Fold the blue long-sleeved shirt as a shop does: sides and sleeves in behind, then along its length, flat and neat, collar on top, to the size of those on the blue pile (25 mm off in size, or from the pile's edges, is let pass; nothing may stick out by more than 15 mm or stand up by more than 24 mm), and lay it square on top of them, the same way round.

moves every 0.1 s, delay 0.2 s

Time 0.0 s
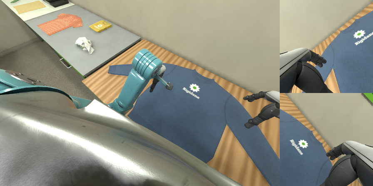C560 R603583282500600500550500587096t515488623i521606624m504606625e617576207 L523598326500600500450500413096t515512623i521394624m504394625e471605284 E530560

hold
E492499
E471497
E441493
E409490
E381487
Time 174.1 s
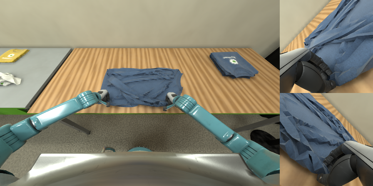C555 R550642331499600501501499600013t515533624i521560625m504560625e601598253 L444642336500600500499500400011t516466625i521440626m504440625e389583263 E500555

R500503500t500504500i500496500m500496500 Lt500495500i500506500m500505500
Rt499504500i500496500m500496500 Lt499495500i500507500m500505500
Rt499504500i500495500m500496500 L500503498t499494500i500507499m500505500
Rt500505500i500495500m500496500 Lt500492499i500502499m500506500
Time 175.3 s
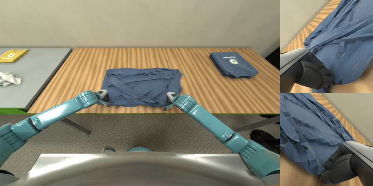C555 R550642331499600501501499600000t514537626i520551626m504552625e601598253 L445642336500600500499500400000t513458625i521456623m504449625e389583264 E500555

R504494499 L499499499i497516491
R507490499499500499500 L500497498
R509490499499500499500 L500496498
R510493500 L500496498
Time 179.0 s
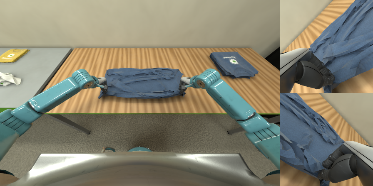C555 R570623346500600490501510600000t515538626i522552626m504551625e610586265 L444625347500600490499490400000t512457624i521456624m504449626e392578274 E500555

R500500525496500500500 L500500521497500500500
R500503524497500500500 L500503520497500500500
R500506523498500500500 L500506520
R500508523498500500500 L500508519498500500500
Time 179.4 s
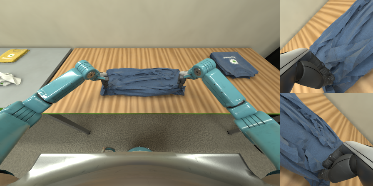C555 R570622356500599484501516599000t515538626i522552626m504551625e604584276 L444625356500599484499484401000t512457624i521456624m504448626e397577281 E500555

R500511522498500500500 L500510518498500500500
R500513520498500500500 L501511517498500500500
R500512516 L500510513498500501500
R500508511499500500500 L500507509
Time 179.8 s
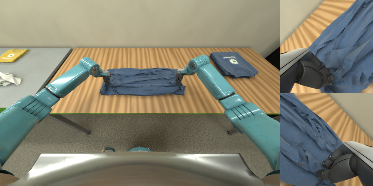C555 R570626366499598480500520598000t515538626i522552626m504551625e598582283 L444629364501598480499480402000t512457624i521456624m504448626e404577287 E500555

R501504505 L500504505
hold
hold
hold
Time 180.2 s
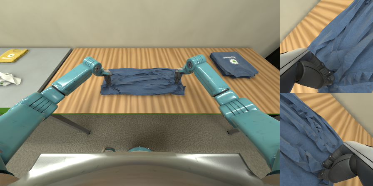C555 R570629369499598478500522598000t515538626i522552626m504551625e593581287 L444631368500598479499479402000t512457624i521456624m504448626e408576290 E500555

hold
hold
R500500501
hold
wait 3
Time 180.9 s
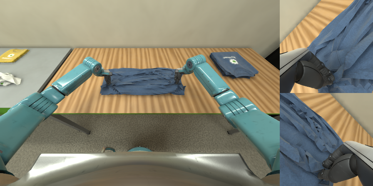C555 R570629370499598479501521598000t515538626i522552626m504551625e593581288 L444631367500598479500479402000t512457624i521456624m504448626e408577290 E500555

hold
R500502504501500500500 L500501504
R500503508 L500502508501500500500
R500505511502500499500 L500504511502500500500
R500506513 L499506513502500500500
R500507513502499500500 L500507514502500500500
R500507513503499500500 L500507514503500500500
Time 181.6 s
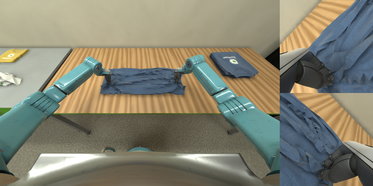C555 R570630372500598480501520598000t515538626i522552626m504551625e591580289 L444632370500598480500480402000t512457624i521456624m504448626e410576291 E500555

R500509512503500500500 L500507513503500500500
R500509511503500500500 L500508512503500500500
R500509510503500500500 L500508510
R501507507 L500506508502500500500
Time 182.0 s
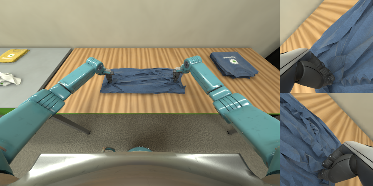C555 R570634378500599483500517599000t515538626i522552626m504551625e587579292 L444635376500599483500483401000t512457624i521456624m504448626e415576294 E500555

R500504504 L500503505
R500501501501500500500
hold
hold
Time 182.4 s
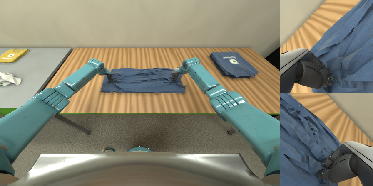C555 R570637381500599485500515599000t515538626i522552626m504551625e585579294 L444638380500599486499486401000t512457624i521456623m504448626e418576295 E500555

hold
hold
R500501502501500500500t503533484i497480490m501492495 L500501501501500500500t506472486i498513493m501510494
R500501503502500500500t501516493i499496498m501502499 L500501503503500500500t504489494i500498500m501500497
R499501503503500500500t500496498i499510499m501513500 L500502504503499500500t503511500i501483502m501488500
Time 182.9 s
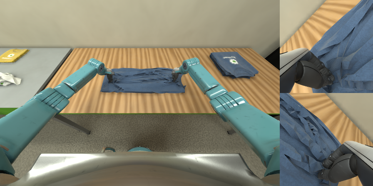C555 R570636381500599487500513599000t515538626i522552626m504551625e585579293 L444638380500599486499486401000t512457624i521456624m504448626e418576295 E500555

R499501503503500500500t500487499i499514499m500515500 L499502503503499500500t503518501i500482502m501488499
R500502503503500500500t500484500i499514499m500514501 L500501503503500500500t503519501i500483501m500488500
R500502503503500500500i500508500m500506501 L500501503503500500500t501510500i499490500m500494500e498498500
R500501503503500500500t500497500i500502500 L500501503503500500500t500503500
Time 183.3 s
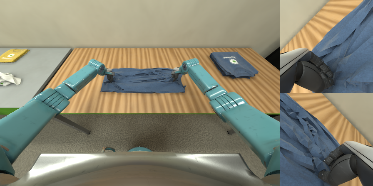C555 R570637383500600490500510600010t516535624i521560625m504562625e585580293 L444638381500599490500490401009t514464624i522442625m504439625e418577295 E500555

R500501504503500500500t500499500i500501500m500501500 L500501504503500500500i500498500
R500500507503500500500t500497500i500503500m500503500 L500501508504500500500t500504500i500496500m500496500
R500497510504500500500 L500499511504500500500
R501492508504500500500 L498494510504500500500
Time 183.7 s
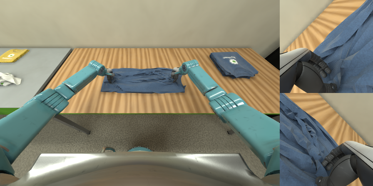C555 R570638384500600494500506600028t515525624i521568625m504568625e585580292 L444639383500600494500494400027t515474624i521433625m504433625e417577295 E500555

R502486504503500500500i500501500 L496488507503500500500
R505476499 L493478502
R509469496 L489471499
R511470494e520494496 L487470496
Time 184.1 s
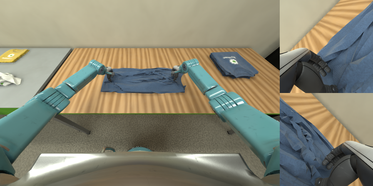C555 R570634387500600499500501600033t515523624i521571625m504571626e585579293 L443637387500600499500499400034t515478624i521429625m504429625e418576295 E500555

R512474494e519493496 L487473495500500500500
R514479493 L486477494
R515481491500500500500 L484480492
R517483488 L483482489
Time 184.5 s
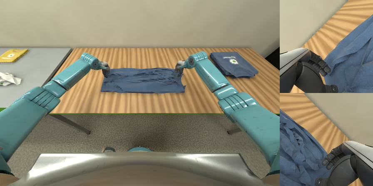C555 R574622385500600500500500600034t515522624i521571625m504571626e592577291 L438625386500600500500500400034t515478624i521429625m504429625e410573294 E500555

R519483487 L482483487
R521485485 L481483485
R522486483 L479485483
R524488481 L478486482
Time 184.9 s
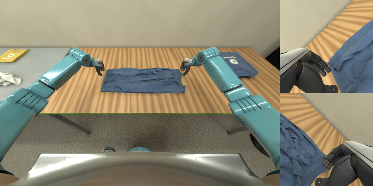C555 R582614381500600500500500600034t515522624i521571625m504571626e600576287 L431616381500600500500500400034t515478624i521429625m504429625e402571290 E500555

R526489481 L477488480
R527493480 L477490479
R526495480 L478491479e477490480
R521497483 L482495483
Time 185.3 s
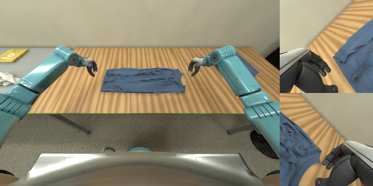C555 R592609373500600500500500600034t515522624i521571625m504571626e609575280 L422610374500600500500500400034t515478624i521429625m504429625e392568283 E500555

R515498488 L487497488
R508500494 L494499494
L498500498
hold
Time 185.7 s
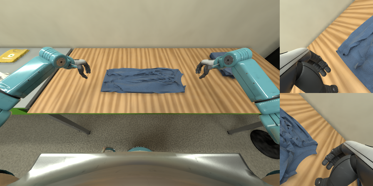C555 R600608366500600500500500600034t515522624i521571625m504571626e616573273 L414608367500600500500500400034t515478624i521429625m504429625e384565276 E500555

hold
hold
B501498500
B504493500
B509485500
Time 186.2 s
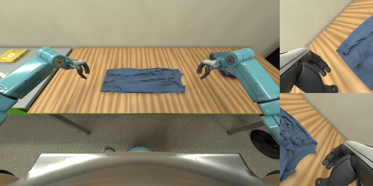C555 R601608366500600500500500600034t515522624i521571625m504571626e617573272 L414608366500600500500500400034t515478624i521429625m504429625e384565275 E500555

B515477500
B521469500
B525462501
L501500501 B528457501
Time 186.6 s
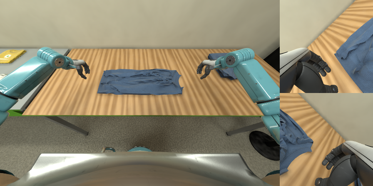C555 R601607366500600500500500600034t515522624i521571625m504571626e617573272 L414608366500600500500500400034t515478624i521429625m504429625e384565275 E500555

B531452501
B534448500
B535446500
B536444501
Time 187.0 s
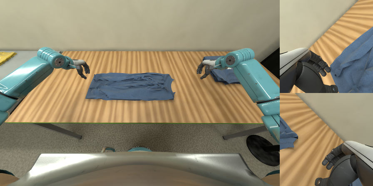C555 R601607366500600500500500600034t515522624i521571625m504571626e614573270 L414608366500600500500500400034t515478624i521429625m504429625e381565274 E500555

B537444501
B537444501
B535446500
B533449500
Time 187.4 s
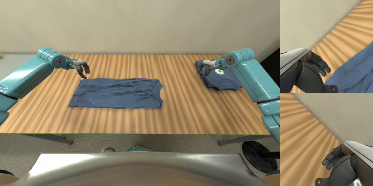C555 R601608366500600500500500600034t515522624i521571625m504571626e613573270 L414608366500600500500500400034t515478624i521429625m504429625e381565273 E500555

B531453500
B528458501
B524463501
B519470500
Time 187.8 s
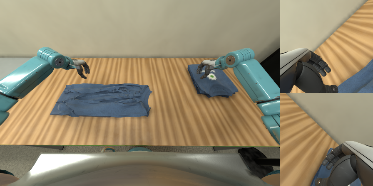C555 R601608366500600500500500600034t515522624i521571625m504571626e614573270 L414608366500600500500500400034t515478624i521429625m504429625e381565274 E500555

B515477500
B510485500
B505493500
hold
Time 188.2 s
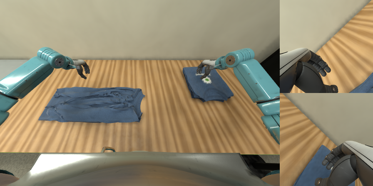C555 R601608366500600500500500600034t515522624i521571625m504571626e615573271 L414608366500600500500500400034t515478624i521429625m504429625e383565275 E500555

hold
hold
hold
hold
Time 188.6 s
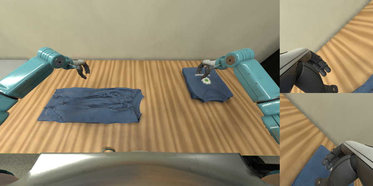C555 R601607366500600500500500600034t515522624i521571625m504571626e617573272 L414608366500600500500500400034t515478624i521429625m504429625e384565275 E500555

hold
R495500496500499500500t500498501i500502500m500502500 L504500500500502500500t500501500i500498500m500498500
R490500492500497500500t500496501i500504500m500504500 L509500500500503500500t500504500i500496500m500496500
R484500487500495500500 L514500500500505500500
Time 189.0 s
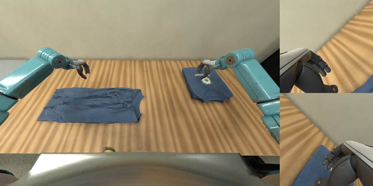C555 R601608365500600500500500600034t515522624i521571625m504571626e617573272 L414608366500600500500500400034t515478624i521429625m504429625e384565275 E500555

R478500483500493500500t500498500 L518500499500507500500
R472501478500491500500 L523501499500509500500
R467501475500490500500 L527502499500511500500
R464501473500489500500 L529502499500512500500
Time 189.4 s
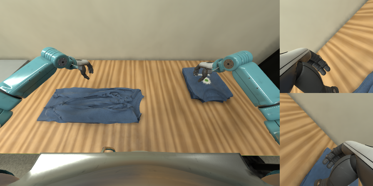C555 R593608359501600500492500600041t515519625i521575625m504575626e618574269 L420608366500600500491500400041t515482624i521425625m504425625e385566276 E500555

R463501473499489501500 L530502499500512500500
R463502474499488501500 L530503499500512500500
R463503474499488500500 L531504499500512500500
R463503475500488500500 L530504498500512500500
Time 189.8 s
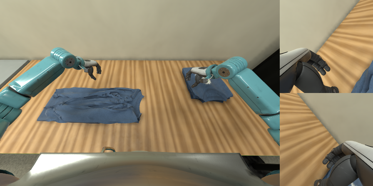C555 R578608348500600500476500597042t515518625i521575625m504575626e620576264 L433609365500600500474500403042t515482624i521425625m504425625e389568280 E500555

R462503476500489501500 L530504498500512500500
R463503477500489501500 L529505498500512500500
R464504477499488500500 L529505498500512500500
R464504478499488500500 L529505497500512499500
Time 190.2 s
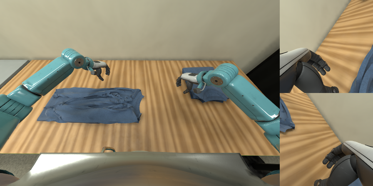C555 R562609338500600501460499592042t515518625i521575625m504575626e618578262 L446611365500600500458500409042t515482624i521425625m504425625e393570283 E500555

R463504479500488500500 L530506497500512499500
R463504479500488501500 L529507497500512500500
R464505480499489501500 L529507498500512500500
R465505481500489500500 L529507497500512500500
